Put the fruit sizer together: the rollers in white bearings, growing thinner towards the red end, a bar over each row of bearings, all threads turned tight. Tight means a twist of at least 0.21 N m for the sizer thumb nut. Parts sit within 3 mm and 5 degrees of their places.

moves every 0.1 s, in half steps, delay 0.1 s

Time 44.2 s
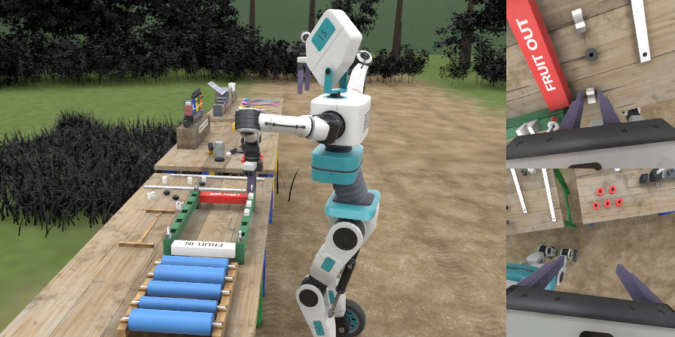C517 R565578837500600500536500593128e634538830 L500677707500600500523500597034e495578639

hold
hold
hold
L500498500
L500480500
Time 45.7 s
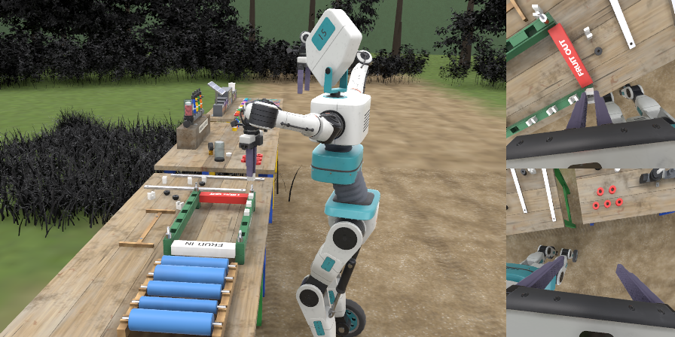C517 R565578837500600500536500593128e635537830 L499645690500600501546499589017e508569618

L493502414498538500500
L493500412498538500500
L493500412498538500500
L495502414498538500500
L495502414498538500500
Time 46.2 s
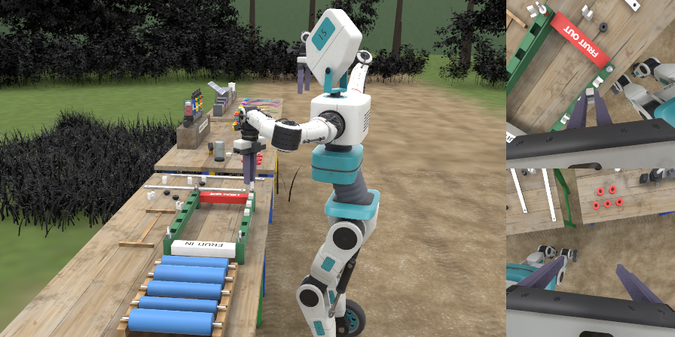C517 R565578837500600500536500593128e635537830 L497645666500600501575499566017e526582599

L493500412498538502500
L493500412498538500500
L493500414498538500500e556544484
L493500414498538500500
L493502414498538502500
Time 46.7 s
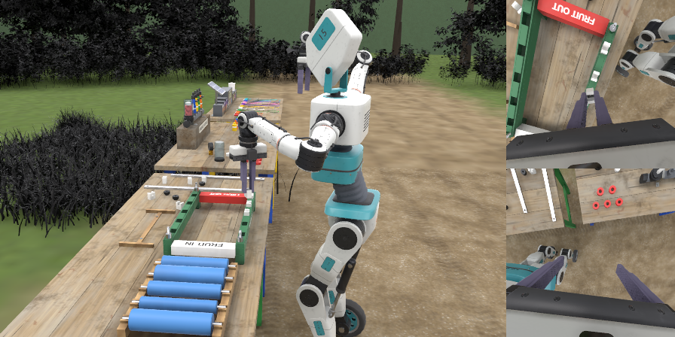C517 R565578837500600500536500593128e635537830 L496645642500600501594499535017e545595590

L493506412498538500500e550516490
L493512414498536500500e550498490
L493518418498536500500e544492493
L494526430498532502500e538494495
L494534446498524502500e530504497
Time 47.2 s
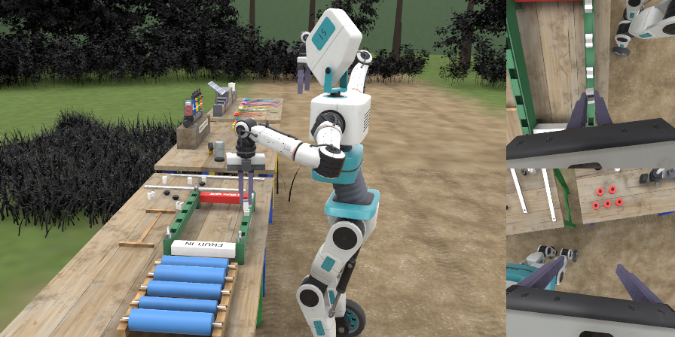C517 R565578837500600500536500593128e635537830 L494647621501600501600499504017e559599587

L497534468498514500500
L498528486498506500500
L500516496
hold
L500500500
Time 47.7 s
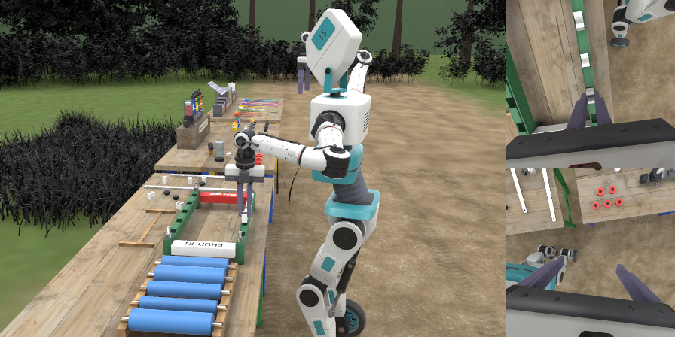C517 R565578837500600500536500593128e635537830 L494655613500600500600500492017e563599587

hold
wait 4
L500502500500502500500
L500506502
L500510502
L498510502
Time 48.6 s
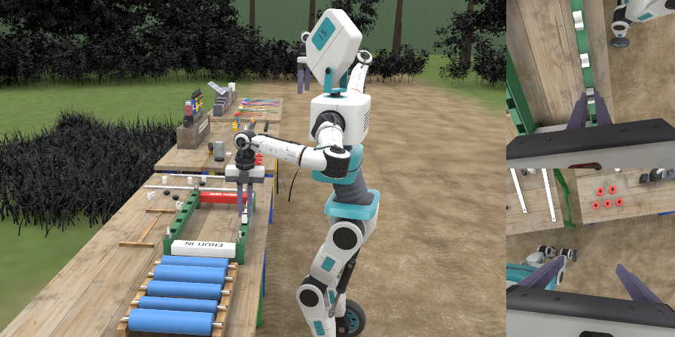C517 R565578837500600500536500593128e635537830 L494656613500600500600500491017e563599587

L500510500
L500512500
L500512500
L500512500
L500510500
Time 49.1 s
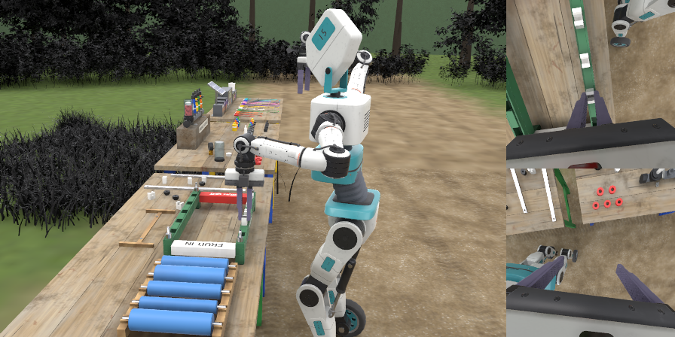C517 R565578837500600500536500593128e635537830 L493659613500600500600500491017e563599587

L500510500
L500512500
L500510500
hold
hold
L500500500
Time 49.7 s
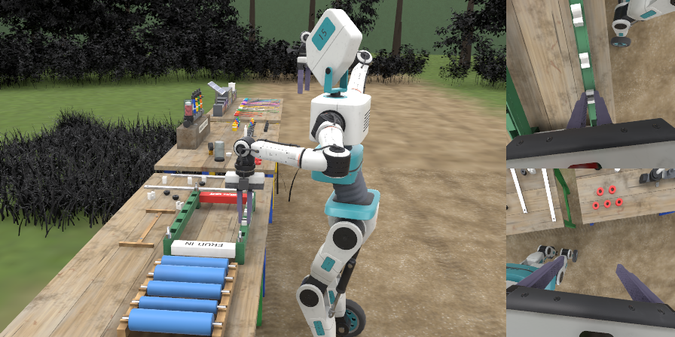C517 R565578838500600500536500593128e635537830 L494662613500600500600500491017e564599587

hold
hold
hold
hold
L500500500500500500512
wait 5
L498490502500502500500
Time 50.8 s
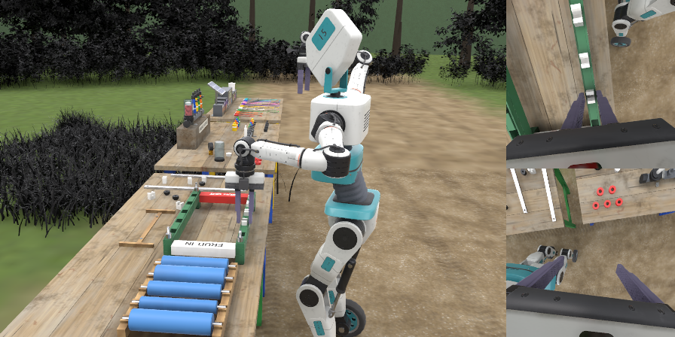C517 R565578837500600500536500593128e635537830 L494662613500600500600500491029e564599587

L496470508500504500500
L493454526500512500505
L484448553500522500500
L476456573500530500500
L475472583500534500500
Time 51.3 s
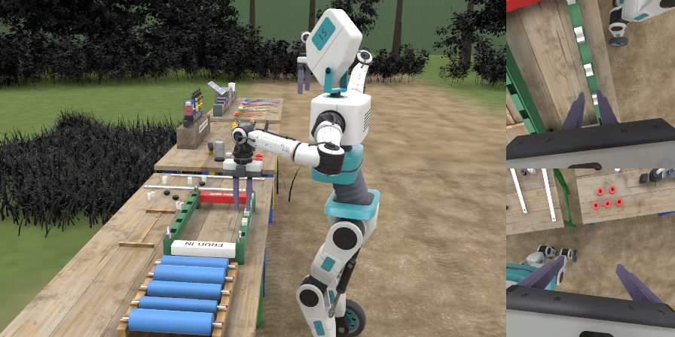C517 R565578837500600500536500593128e635537830 L491651621500600500598500479032e559597587

L473486585500534500500
L473494585502534500500
L473498585502536500500
L473500585500536500500
L475500585500536500500
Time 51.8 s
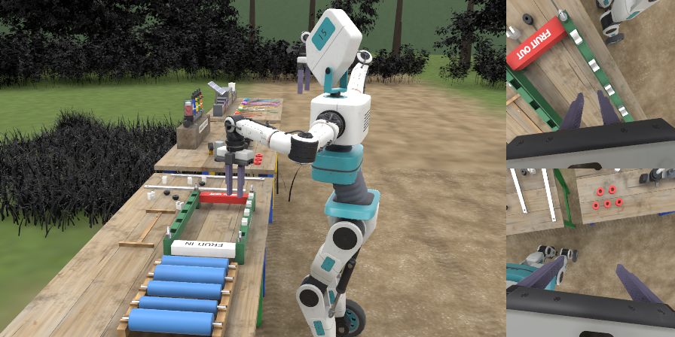C517 R565578837500600500536500593128e635537830 L484648643500600500587500450034e539589592

L473500585502536500500
L473500585502534500500e431472546
L473500585502534500500e434468552
L473498585502536502500
L473498585502536502500
